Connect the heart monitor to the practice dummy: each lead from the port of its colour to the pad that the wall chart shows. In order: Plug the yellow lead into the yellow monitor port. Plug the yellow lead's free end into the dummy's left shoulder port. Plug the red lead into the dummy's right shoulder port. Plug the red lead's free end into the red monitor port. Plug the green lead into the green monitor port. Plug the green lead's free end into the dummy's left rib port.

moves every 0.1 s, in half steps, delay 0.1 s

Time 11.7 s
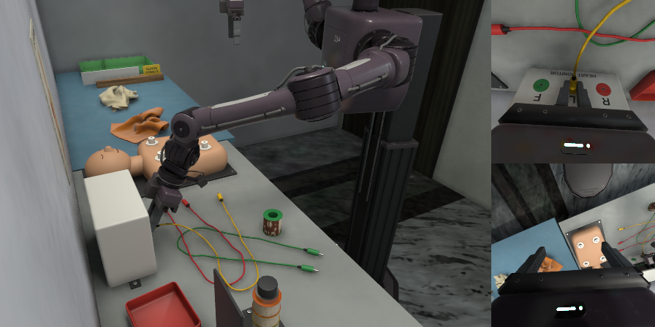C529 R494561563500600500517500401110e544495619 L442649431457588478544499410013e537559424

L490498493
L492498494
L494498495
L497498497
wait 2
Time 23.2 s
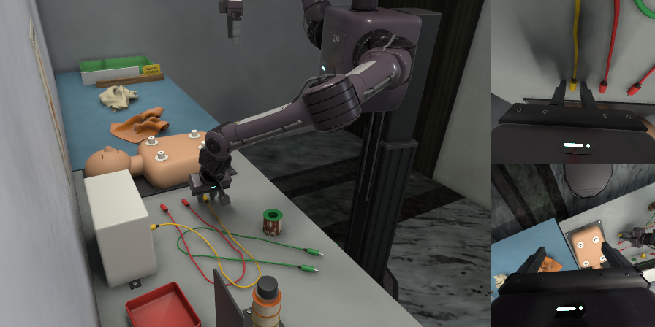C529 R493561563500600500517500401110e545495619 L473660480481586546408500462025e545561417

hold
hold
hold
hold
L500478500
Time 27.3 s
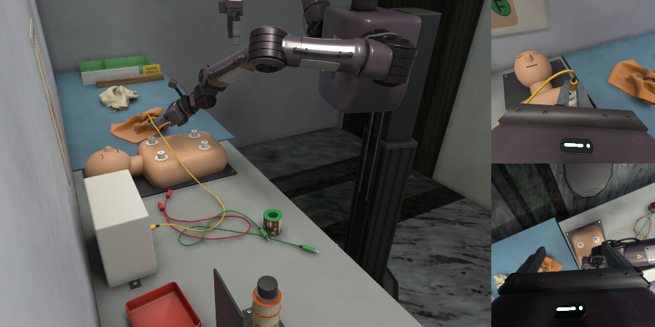C529 R493561563500600500517500401110e545495619 L424625535414550505506500600012e518548475

hold
L503498497
L505498494
hold
hold
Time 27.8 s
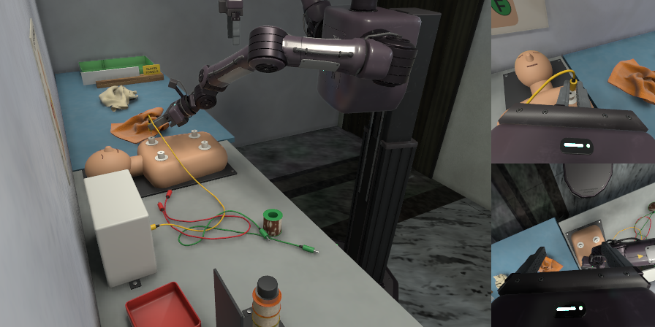C529 R493561563500600500517500401110e545495619 L424625535414550505506500600012e518548474

hold
L501500498
L501504496
L501508496
L503508495
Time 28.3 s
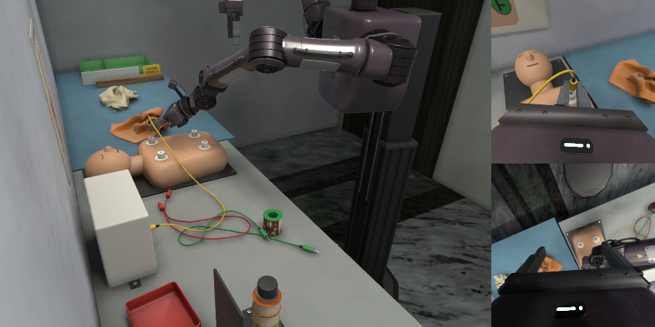C529 R493561563500600500517500401110e545495619 L423626534414550505506500600012e518549474

L503508497
L501508498
L502508499
L504508499
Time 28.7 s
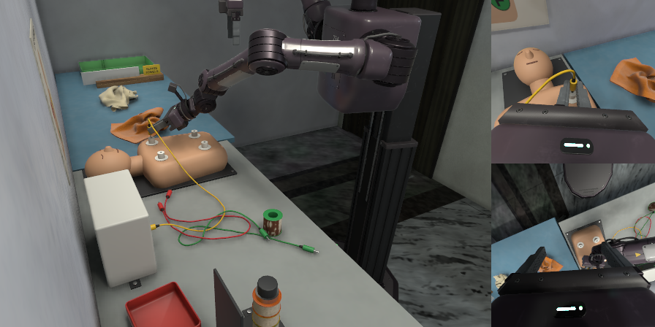C529 R493561563500600500517500401110e545495619 L423628534414550505506500600012e518550474

L503510497e497520497
L501512498e499522496
L501514498e499524496
L503512497e499518498
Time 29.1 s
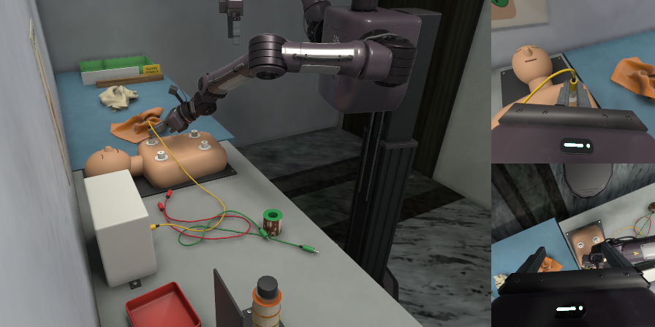C529 R493561563500600500517500401110e545495619 L423630534413550505506500600012e517553473

L503516497e499512504
L503520497
L503522497
L503528497
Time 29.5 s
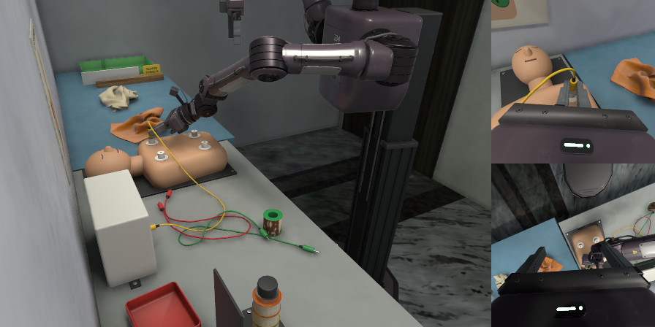C529 R494561563500600500517500401110e544495619 L424632534413549505506500600013e517555474

L501520498
hold
L501520498
hold
hold
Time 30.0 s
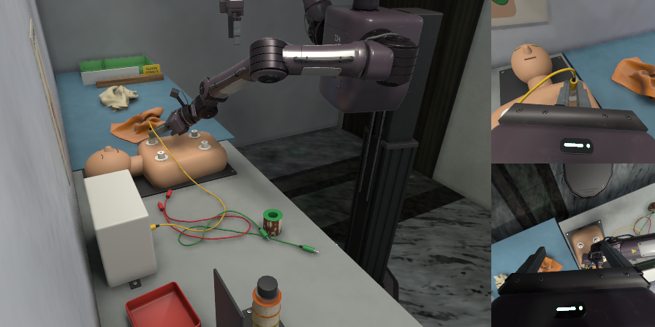C529 R494561563500600500517500401110e544495619 L424632534412548505506500600013e517555474

L501512498
L501508498
L501502498
L501496498
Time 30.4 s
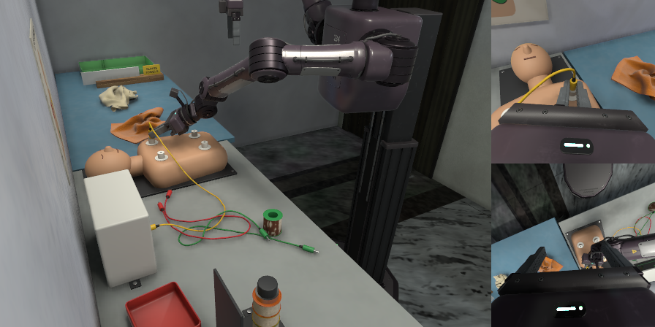C529 R493561563500600500517500401110e544495619 L424632534413549505506500600012e517555474

hold
hold
L501496498500500500515
hold
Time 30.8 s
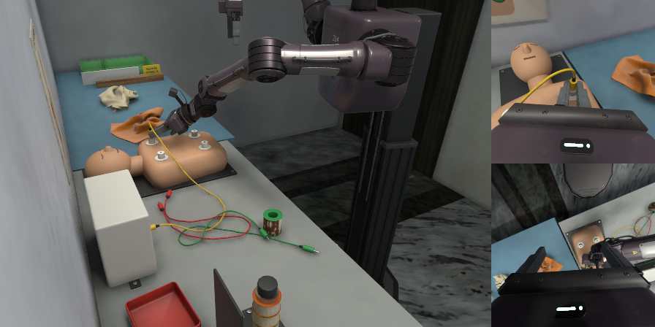C529 R493561563500600500517500401110e544495619 L423632534414550505506500600012e517554473

hold
hold
hold
hold
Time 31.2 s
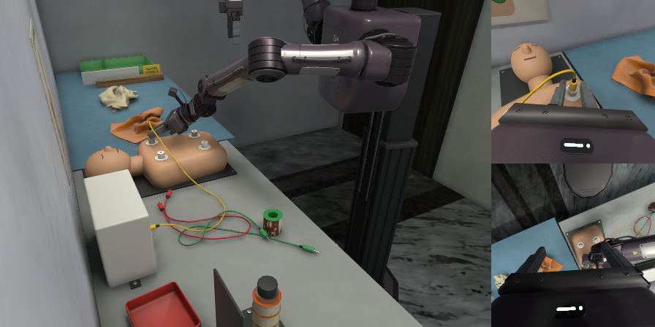C529 R493561563500600500517500401110e544495619 L423632534414550505506500600027e517554473

L504498499
L516488497
L535474492
L551456481508498498500
L558440469519492494500
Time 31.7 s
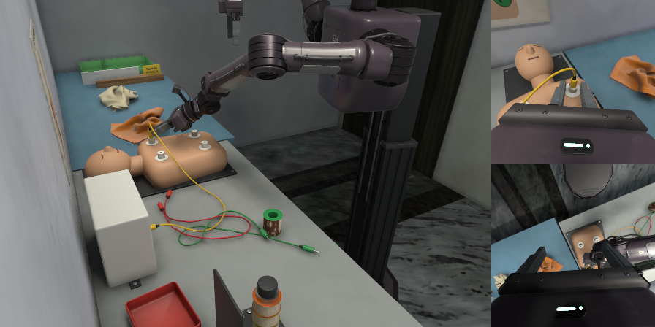C529 R493561563500600500517500401110e544495619 L430626532414551506506498600027e518549467

L554434457530486489500
L546440449539484484500
L536450446543482483500
L531460443544478481500e533498420
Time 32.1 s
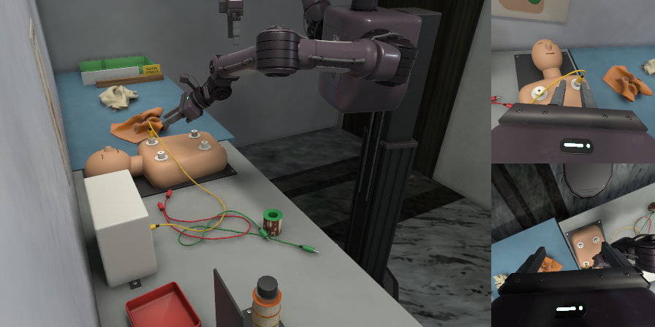C529 R493561563500600500517500401110e544495619 L439615523418556510495475597027e521545452

L529472444542478479500e534500430
L529478444540478480500
L529484444539476478500
L527490444539476478500
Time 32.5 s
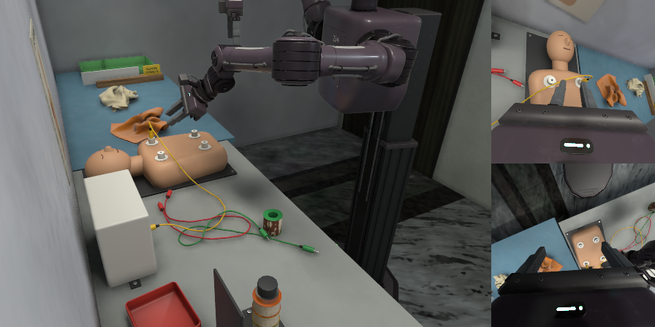C529 R493561563500600500517500401110e545495619 L446609509426565517471446579027e531546432

L526496445539476478500
L524500445537474477500
L524504445535474475500
L522506448535472477500
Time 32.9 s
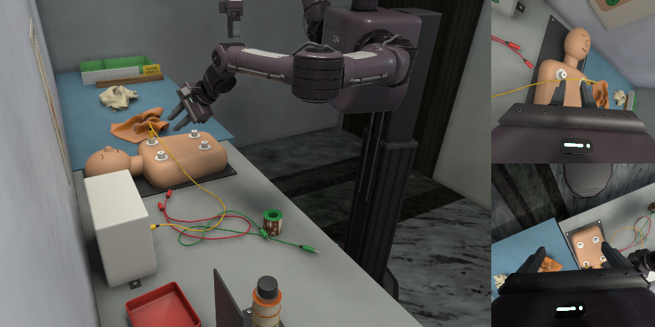C529 R493561563500600500517500401110e545495619 L451608497434572523447434554027e540550421

L524512447535472475500e534514467
L525516449534472473500e530512473
L523522452532470474500e529512477
L521526452530470475500
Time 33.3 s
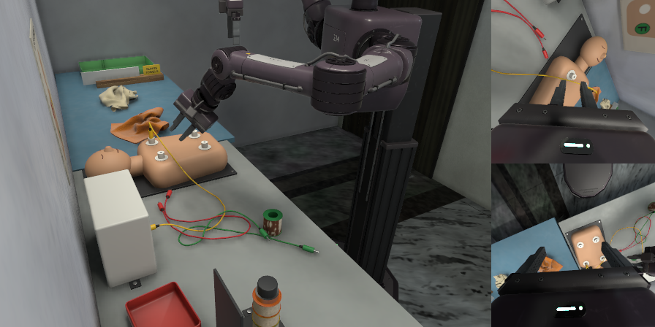C529 R493561563500600500517500401110e544495619 L456612486443577528425437522027e548553414

L520530455530470473500
L521536457527470471500
L520544461527470471500
L517548466525468472500
